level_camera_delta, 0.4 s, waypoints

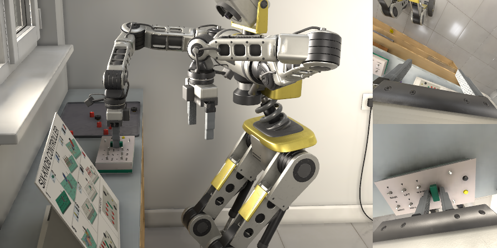R -220 655 1695, 0 100 0, -6 0 100, 24. L 41 487 1374, 0 100 0, 34 0 -94, 110. Base. Camera 710, 0 33 94, 100 -1 0

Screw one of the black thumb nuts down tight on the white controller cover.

R502454557500470500513 L499500500 B500500500
